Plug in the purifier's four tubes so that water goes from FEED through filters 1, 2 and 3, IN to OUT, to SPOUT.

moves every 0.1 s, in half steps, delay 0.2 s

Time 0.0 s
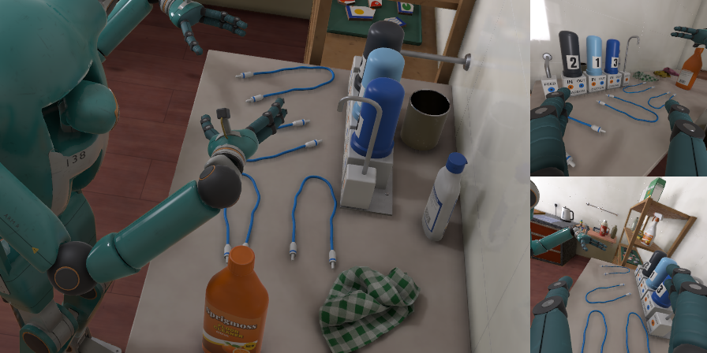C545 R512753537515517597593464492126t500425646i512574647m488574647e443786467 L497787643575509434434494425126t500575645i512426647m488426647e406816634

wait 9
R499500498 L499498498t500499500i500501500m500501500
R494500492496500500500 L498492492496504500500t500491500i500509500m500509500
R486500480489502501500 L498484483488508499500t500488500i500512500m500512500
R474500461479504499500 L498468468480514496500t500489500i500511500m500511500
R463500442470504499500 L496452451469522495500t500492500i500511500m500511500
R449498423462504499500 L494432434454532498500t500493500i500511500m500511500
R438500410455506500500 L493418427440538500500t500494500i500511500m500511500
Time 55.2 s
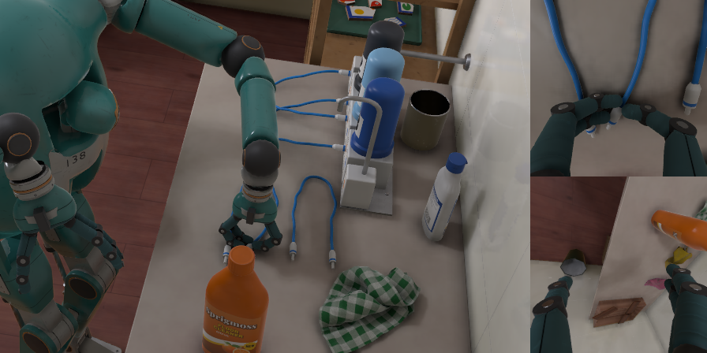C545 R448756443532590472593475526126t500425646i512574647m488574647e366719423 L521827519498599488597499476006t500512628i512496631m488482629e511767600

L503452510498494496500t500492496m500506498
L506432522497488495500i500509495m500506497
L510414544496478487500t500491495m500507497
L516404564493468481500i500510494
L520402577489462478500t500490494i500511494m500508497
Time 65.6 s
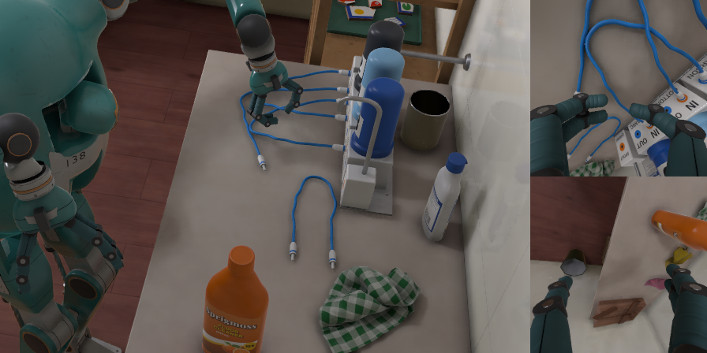C545 R448756443532590472593475526126t500425646i512574647m488574647e366719423 L535806600534594494581474552026t500522630i512479630m488479631e486736670

L475544454499538530500
L484544472498524519500
L494532487499510507500
L499520498
hold
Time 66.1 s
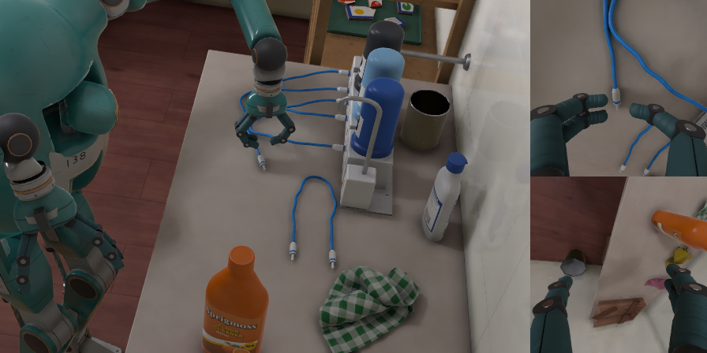C545 R448756443532590472593475526126t500425646i512574647m488574647e366719423 L526816585503599488599499514026t500522630i512479630m488479631e495749660

L501502502
hold
L500500500
L498506501
L496518502
L496530500500498500500
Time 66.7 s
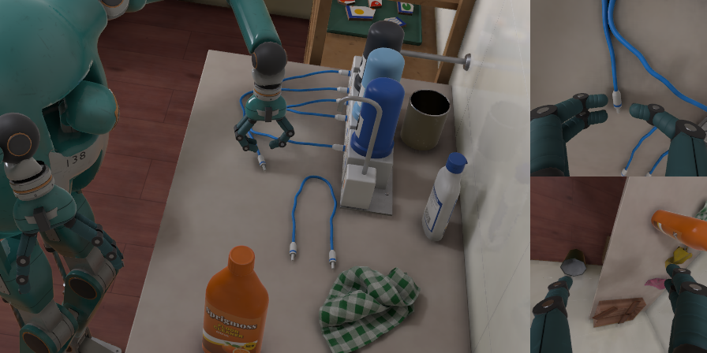C545 R448756443532590472593475526126t500425646i512574647m488574647e366719423 L526818585503599488599498514026t500522630i512479630m488479631e495750660

L496536500500496500500
L496534502
L498526501
L500516500
hold
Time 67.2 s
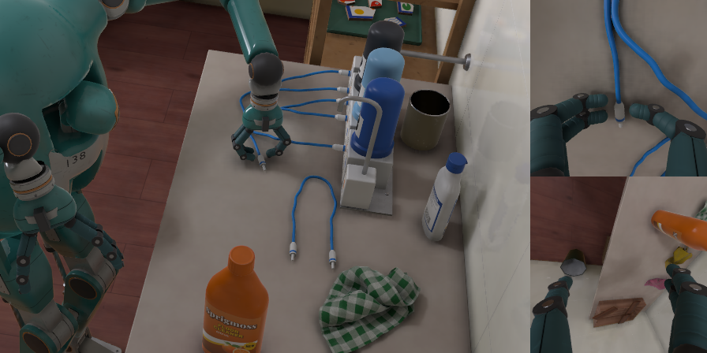C545 R448756443532590472593475526126t500425646i512574647m488574647e366719423 L525826586503599489599499516026t500522630i512479630m488479631e495754660

hold
Lt500498500m500501500
L500502500t500494500i500504501m500505500
hold
Li500504501m500505500
Lt500497500i500505501m500505500
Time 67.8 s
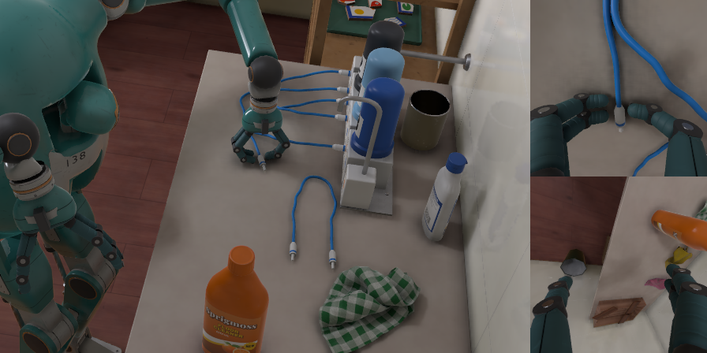C545 R448756443532590472593475526126t500425646i512574647m488574647e366719423 L525827586503599489599498516020t500519630i512481630m488481631e495755660

Lm500505500
Lt500497499i500505500m500505500
Lt500496499i500505500m500505500
Lt500501500m500501500
Li500504501
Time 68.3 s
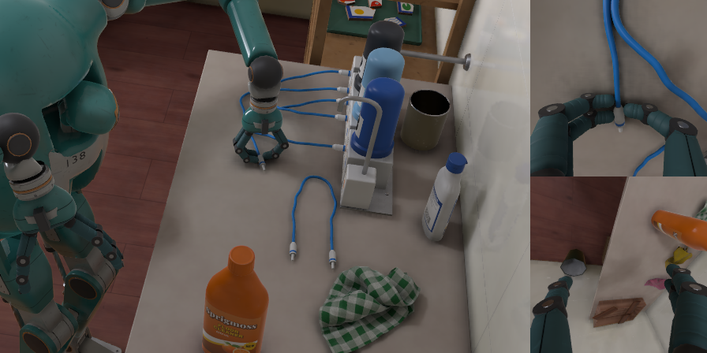C545 R448756443532590472593475526126t500425646i512574647m488574647e366719423 L525827586503599489599498516010t500514630i512487630m488488631e495755660

Li500505500m500499499
Li500505500
Li500505500
Li500505500
Li500505500
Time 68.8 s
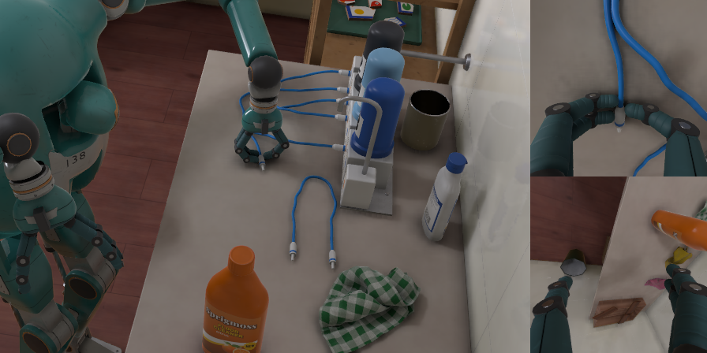C545 R448756443532590472593475526126t500425646i512574647m488574647e366719423 L525827586503599489599498516009t500516630i512492631m488488630e495755660

Li500505500
Li500505499
Lt500494497i500503498m500502499
Lt500488494i500507496m500507497
Lt500484490i500511492m500511494
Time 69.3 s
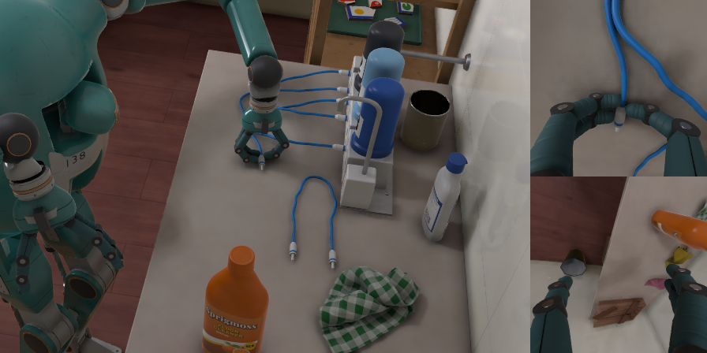C545 R448756443532590472593475526126t500425646i512574647m488574647e366719423 L525827586503599489599498516008t500517630i512496631m488488630e495755660

L502500499t500484490i500512492m500512494
L502490499i500513492
L503478501t500486492i500512493
L506456504499492498500t500490494i500509495m500509495
L511438508499482498500t500493496i500507497m500506497
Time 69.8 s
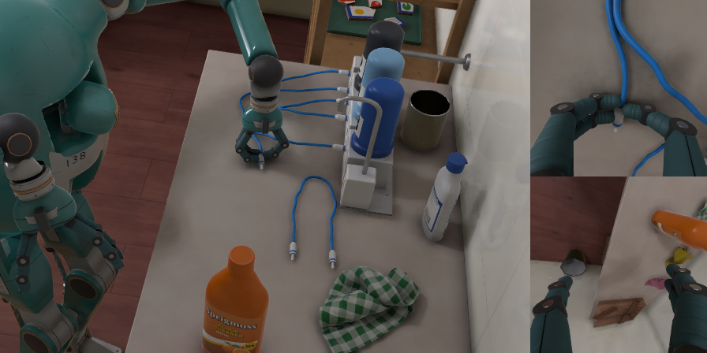C545 R448756443532590472593475526126t500425646i512574647m488574647e366719423 L525826586503599489599498516003t500513629i512496630m488489630e495755660

L520426514500466496500t500492496m500507497
L532424520501450493500t500490494i500509495m500508496
L536428524499442494500t500488493i500510494m500510495
L537438526497442495500t500487492i500512493m500511494
L539452525497440495500t500486491i500513492m500512493
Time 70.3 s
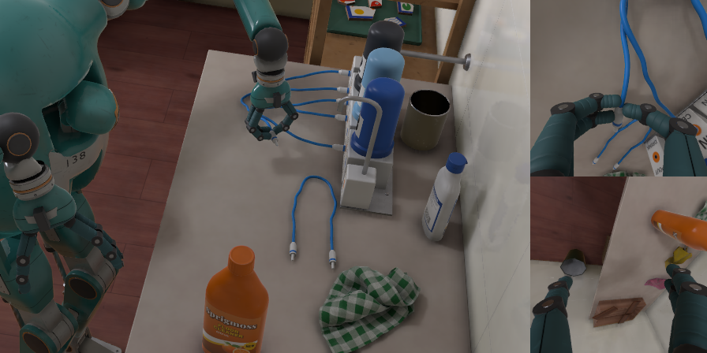C545 R448756443532590472593475526126t500425646i512574647m488574647e366719423 L531809589511599490590494544004t500513629i512496631m488489631e494746662

L540468527496440495500i500512492
L542486526496440500500t500490494i500509495m500509495
L540504527495440503500t500492496i500507497m500507497
L539522525496440506500i500507496
L541538524497442508500
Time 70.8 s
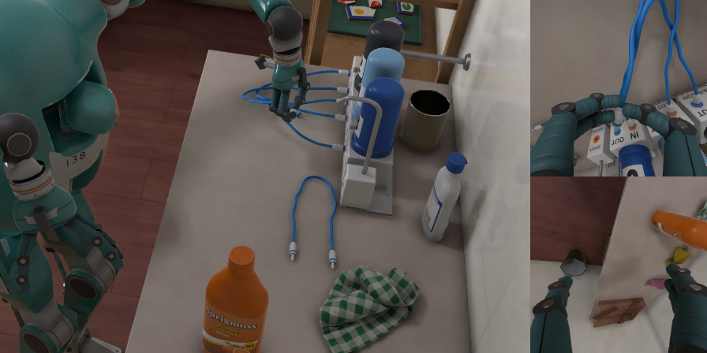C545 R448756443532590472593475526126t500425646i512574647m488574647e366719423 L542799596517598495552495585003t500513630i512496631m488489631e493741663

L547548524497442508500
L549552523497446508500
L549546514498460505500
L546538507499476503500
L535528503
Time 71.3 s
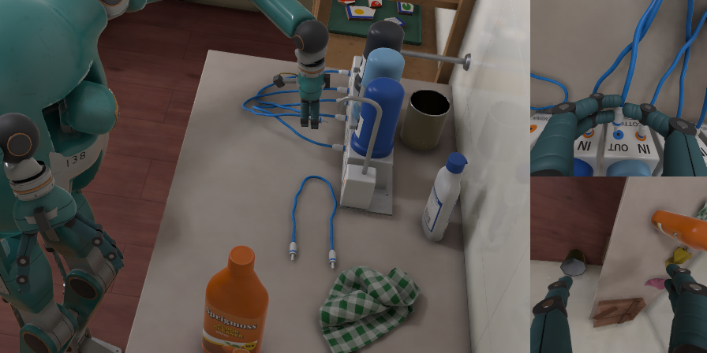C545 R448756443532590472593475526126t500425646i512574647m488574647e366719423 L554811603511599500503500600003t500513630i512496631m488488631e497748659

L522516500502498499500
L512506497
L504502498
hold
hold
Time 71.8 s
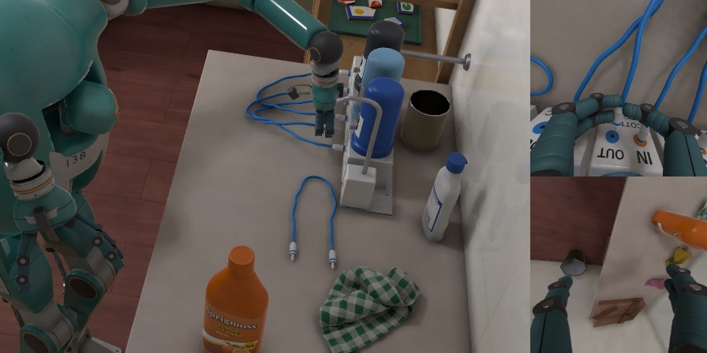C545 R448756443532590472593475526126t500425646i512574647m488574647e366719423 L561816603510599501496500600003t500513630i512496631m488488631e500753653

L509500500499504498500
L517500498499508498500
L519500497499508498500
L519502497499506498500
L520502499
L517500498
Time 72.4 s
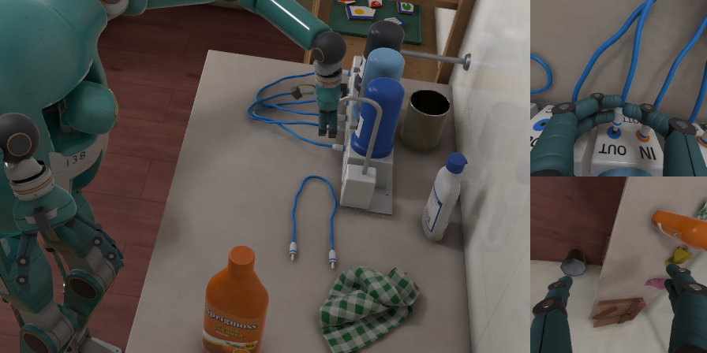C545 R448756443532590472593475526126t500425646i512574647m488574647e366719423 L563816603512599500500500600003t500513630i512497631m488488632e501753652

L519498497
L521498498t500490494i500508495m500509495
L521502498t500488493i500509494m500510494
L523500497t500487492i500510494m500512494
Lt500486491i500511493m500513493
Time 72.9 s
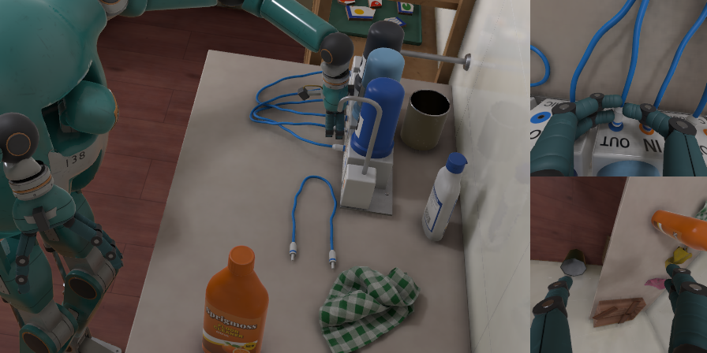C545 R448756443532590472593475526126t500425646i512574647m488574647e366719423 L567816602512599500501500600003t500513630i512497631m488488632e503754649

Lt500484490i500513492m500514492
Lt500484489i500513491m500514491
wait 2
L509498500
L503500501e499490503
L500500500
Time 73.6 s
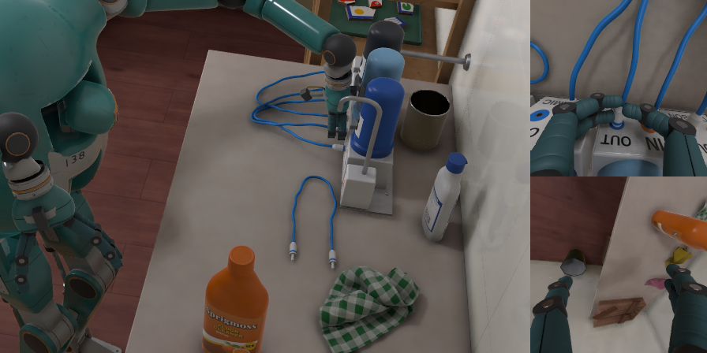C545 R448756443532590472593475526126t500425646i512574647m488574647e366719423 L568816602512599500501500600003t500513630i512497631m488488631e503755648

L498500501
hold
Lt500485490i500512492m500513492
Lt500488493i500509495m500511494
hold
hold
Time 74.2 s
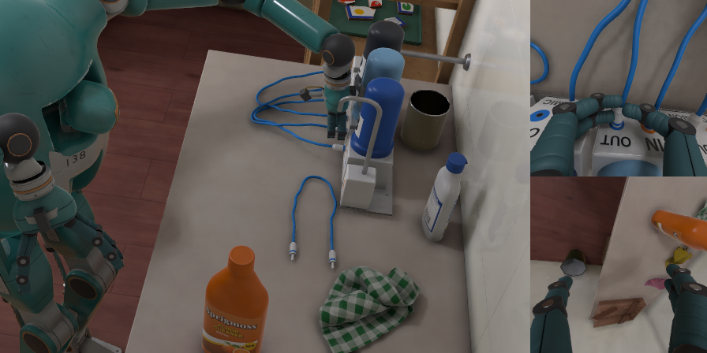C545 R448756443532590472593475526126t500425646i512574647m488574647e366719423 L568816602512599500501500600003t500512630i512497631m488489631e503753649

L502500499t500493494i500504496m500507495
L504500500t500501498i500493499m500499498
Lt500506500i500486500m500494499
Lt500507501i500485500m500493500
L500500500t500507501i500488500m500494500
Lt500503500i500495500m500497500
Lt500502501i500499500
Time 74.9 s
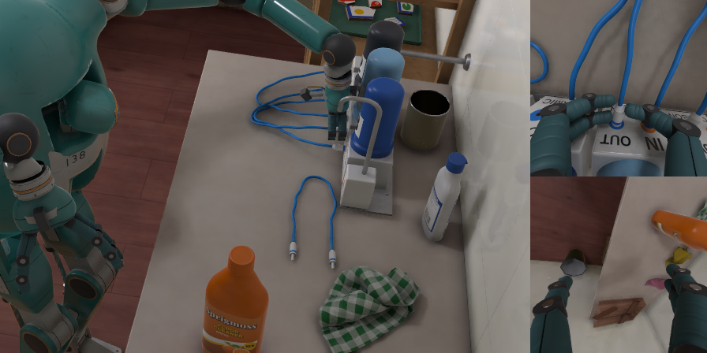C545 R448756443532590472593475526126t500425646i512574647m488574647e366719423 L569816602512599500501500600015t500517629i512486630m488484630e503753648

hold
Lt500502501
hold
L499500503t500504500i500498500m500498500
L496490502t500505500
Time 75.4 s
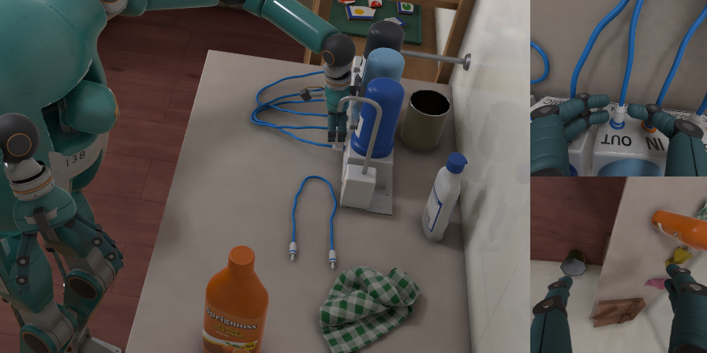C545 R448756443532590472593475526126t500425646i512574647m488574647e366719423 L568816602512599500501500600021t500519629i512481630m488481630e503753648

L491478500499502498500
L479460484498510492500t500501500
L464452464498522483500t500499500
L457462439499538467500
L452480416501550457500t500499500
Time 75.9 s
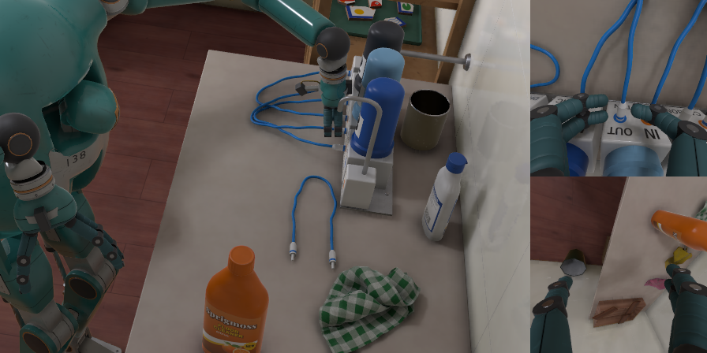C545 R448756443532590472593475526126t500425646i512574647m488574647e366719423 L566812601515599499504500600027t500524629i512479630m488479631e502751651

L452490403506558457500
L456492392510562462500
L465496383514566469500
L476498378518566478500
L487498373522568487500
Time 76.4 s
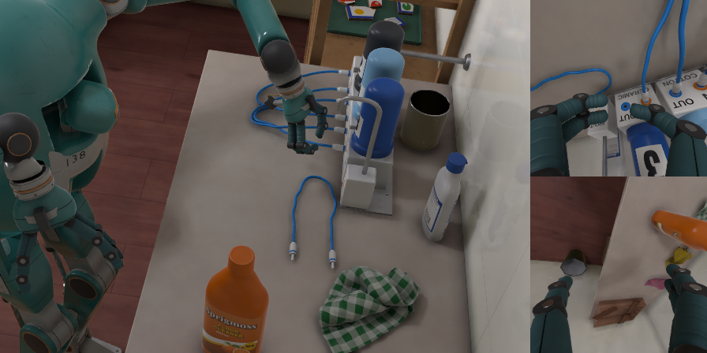C545 R448756443532590472593475526126t500425646i512574647m488574647e366719423 L554805576547587487551485584026t500523629i512479630m488479631e500751654

L499500371525568497500
L514504375529566508500
L527506382530564516500
L533506404526554521500
L535506425520542523500
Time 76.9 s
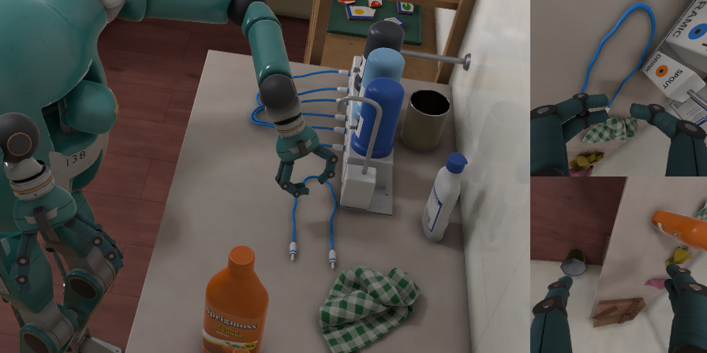C545 R448756443532590472593475526126t500425646i512574647m488574647e366719423 L553806542539590478589470534026t500523629i512479630m488479631e511755630

L534508439519536524500
L532514447514530520500
L525526456511524517500
L523532464509522513500
L515530477506514508500
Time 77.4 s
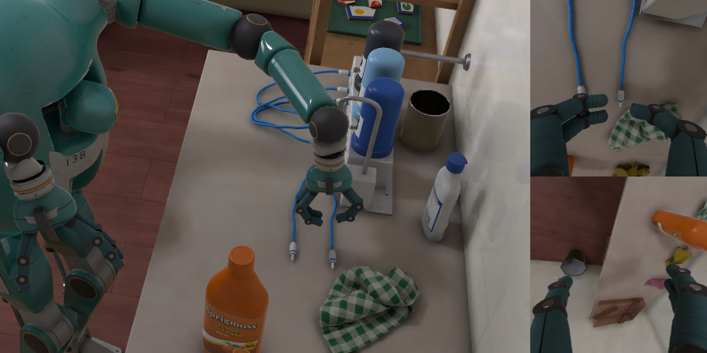C545 R448756443532590472593475526126t500425646i512574647m488574647e366719423 L561809523512598485599487495026t500523629i512479630m488479631e514751597

L507528492502506504500
L505520502
hold
hold
hold
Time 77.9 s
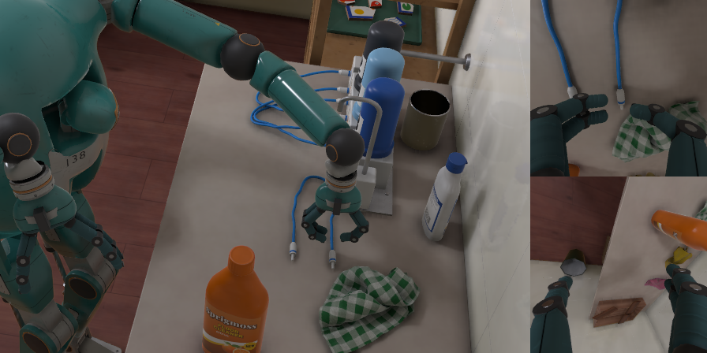C545 R448756443532590472593475526126t500425646i512574647m488574647e366719423 L563815519504599487599494486026t500523629i512479630m488479631e510752581

L500508500
L503518501502498499500
L504532500
L506540499500496500500
L504540498
L502530499
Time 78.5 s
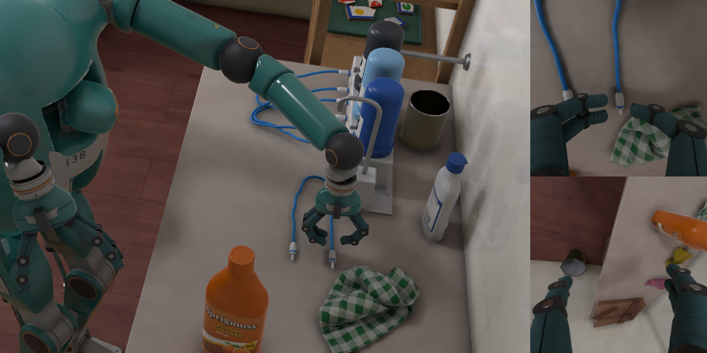C545 R448756443532590472593475526126t500425646i512574647m488574647e366719423 L564819519505599488599493487026t500523629i512479630m488479631e509754580

L500522500
L501516502
hold
hold
hold
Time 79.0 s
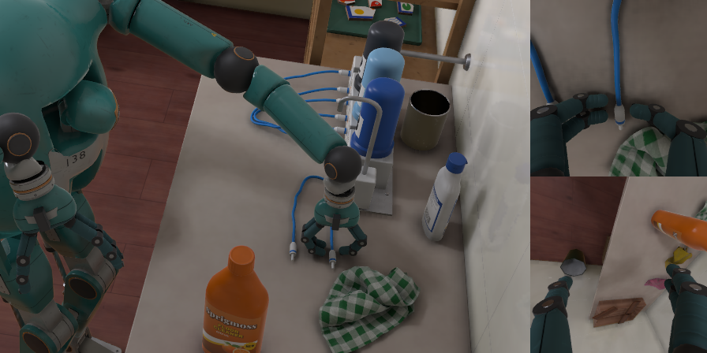C545 R448756443532590472593475526126t500425646i512574647m488574647e366719423 L564827519505599488599493488026t500523629i512479630m488479631e507757577

L502502499t500495500i500505500m500505500
hold
Li500505500m500505500
Lt500497500i500505500m500505500
Lt500497500i500505500m500505500
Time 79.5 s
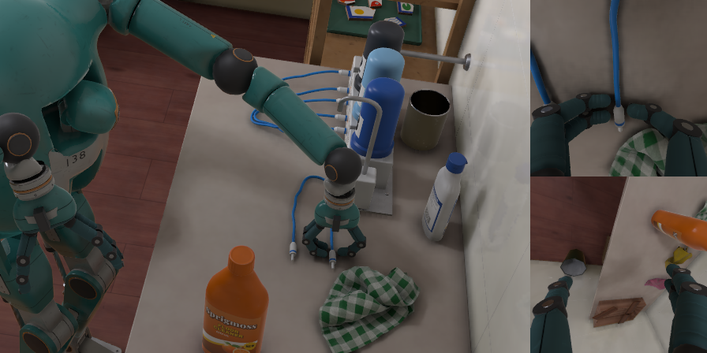C545 R448756443532590472593475526126t500425646i512574647m488574647e366719423 L564827519505599488599493488018t500518629i512483630m488483631e507757576

L500500500t500497500i500505500m500505500
Lt500497500i500505500m500505500
Lt500496500i500505500m500505500
Lt500501500i500505500m500501500
Li500505500m500499500
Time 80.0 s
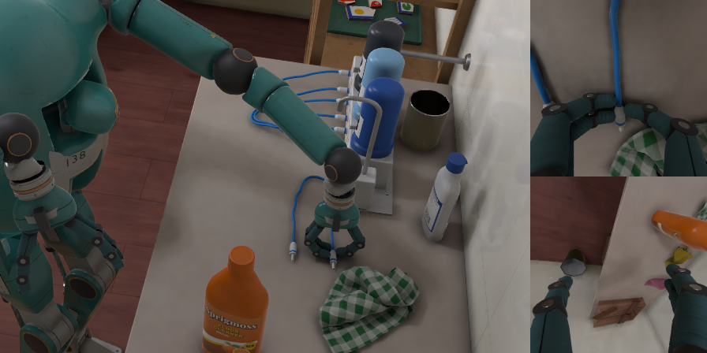C545 R448756443532590472593475526126t500425646i512574647m488574647e366719423 L564827519505599488599493488008t500515630i512490631m488490631e507757576

Li500506499
Li500506499
L500500500i500506500
Lt500498499i500501499m500501499
Lt500493497i500504497m500505498
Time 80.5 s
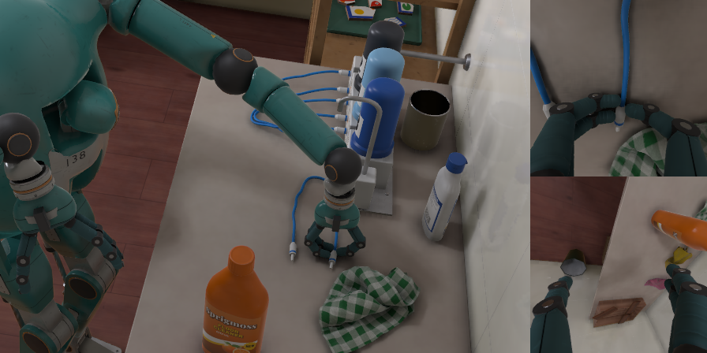C545 R448756443532590472593475526126t500425646i512574647m488574647e366719423 L564827519505599488599493488007t500517630i512495631m488489631e507757576

Lt500490495i500505495m500507496
Lt500491496i500506496
L500498500m500507497
L500490500
L498478501
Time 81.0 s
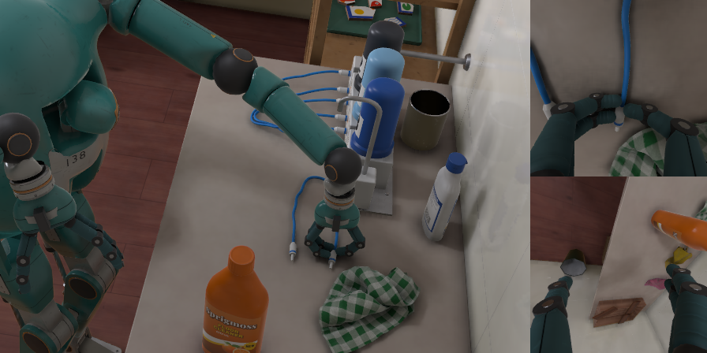C545 R448756443532590472593475526126t500425646i512574647m488574647e366719423 L564827519505599488599493488005t500514629i512496631m488490631e507757576

L495458504498496496500
L490442512497490495500
L481438525494482492500e530478592
L473442531490476489500
L468446536489474487500t500489494i500508495m500509495
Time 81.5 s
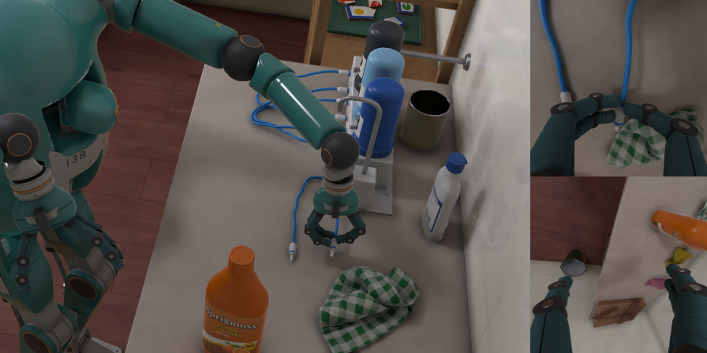C545 R448756443532590472593475526126t500425646i512574647m488574647e366719423 L563819520508599487599491492005t500514630i512496631m488490631e511755584

L463438543486468485500t500488493i500510494m500511494
L457430552481460485500t500487493
L458432561478454486500t500486491i500511493m500513493
L463444565477448489500t500484490i500512492m500514492
L474462569478446495500t500483489i500513491m500515491
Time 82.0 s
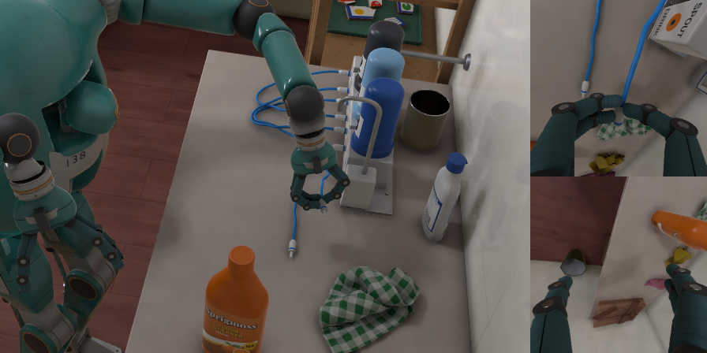C545 R448756443532590472593475526126t500425646i512574647m488574647e366719423 L554800532528594480594477526004t500514630i512496631m488489631e515750612

L487478569479444502500
L497496571481444507500
L503510570484444512500t500487492i500510494m500513494
L505520569486444518500t500490494i500507496m500510495
L505528569490444520500
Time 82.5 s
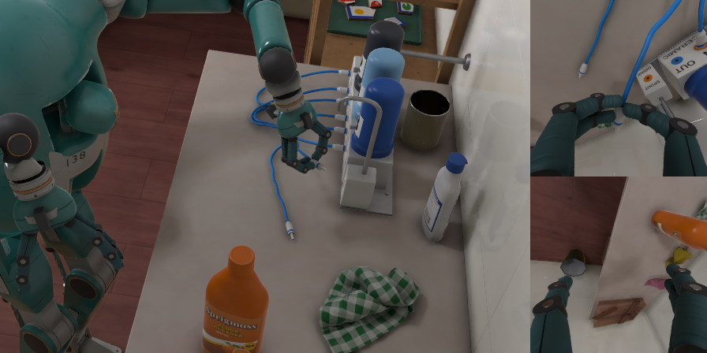C545 R448756443532590472593475526126t500425646i512574647m488574647e366719423 L550793551540590480568486572003t500513630i512497631m488489631e511748634

L503536565494446525500i500508495
L504544563497448530500
L506550557502450532500
L511556555504452531500
L519556540505462524500
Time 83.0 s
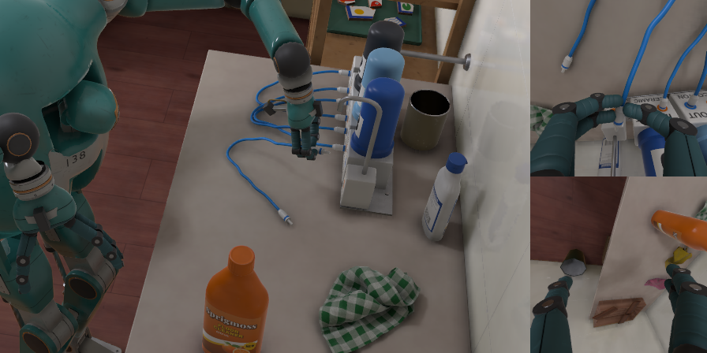C545 R448756443532590472593475526126t500425646i512574647m488574647e366719423 L551803569526596492525501597003t500514630i512497631m488490632e507750642

L529550523505476515500
L529536510504490507500
L523524502501496502500
L515512499
hold
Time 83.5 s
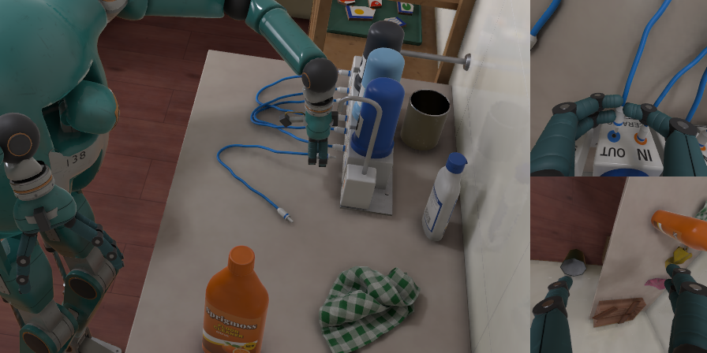C545 R448756443532590472593475526126t500425646i512574647m488574647e366719423 L557815577511599500500500600003t500514631i512497631m488490632e508755638

L502500499
hold
hold
L506500499500500504500
L514500497501502511500
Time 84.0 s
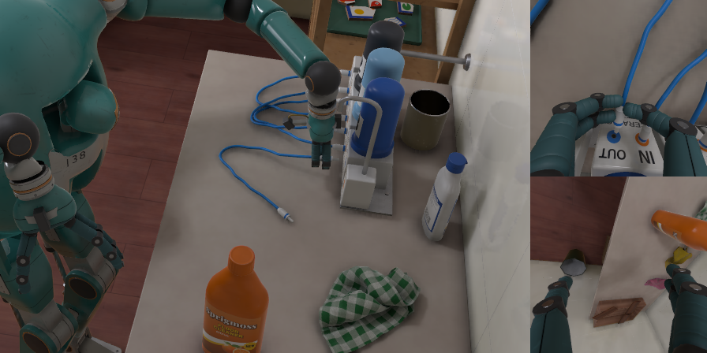C545 R448756443532590472593475526126t500425646i512574647m488574647e366719423 L558816577511599500500500600003t500514631i512497631m488490632e508756637

L519500497502502513500
L521500497501500511500
L519500497
L517500498
L517500498
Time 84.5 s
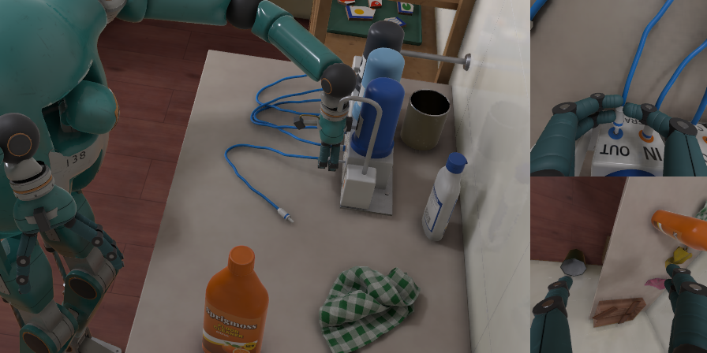C545 R448756443532590472593475526126t500425646i512574647m488574647e366719423 L562816576502600501501499600003t500514631i512497631m488490632e510756631

L521498498t500487492i500509495m500511494
L521500498t500486491i500510494m500512493
L526498498t500484489i500511492m500514492
Lt500482488i500512492m500515492
L522498500i500513491m500515491
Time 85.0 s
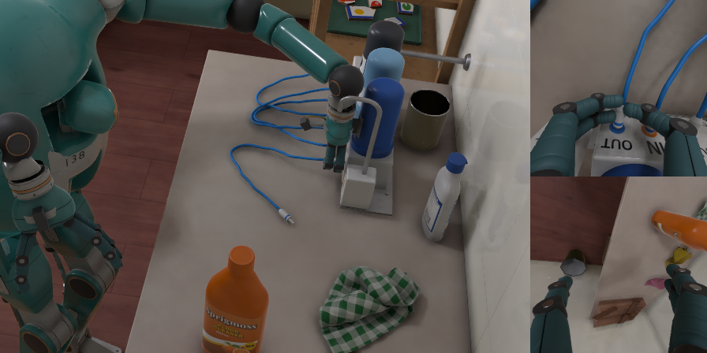C545 R448756443532590472593475526126t500425646i512574647m488574647e366719423 L565816576502600501501499600003t500514631i512498631m488490631e511756628

hold
hold
L509500500
L503500501
L500500500
L498500501
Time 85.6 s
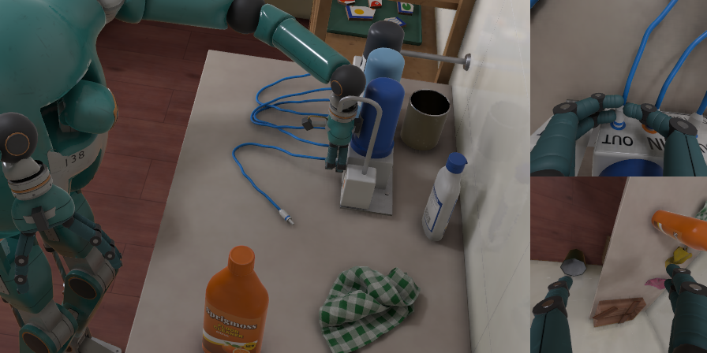C545 R448756443532590472593475526126t500425646i512574647m488574647e366719423 L566816576502600501501499600003t500514631i512498630m488490632e511756627

hold
hold
L502500499i500512492
L504500500t500487491i500506495m500510493
Lt500498497i500493499m500500497
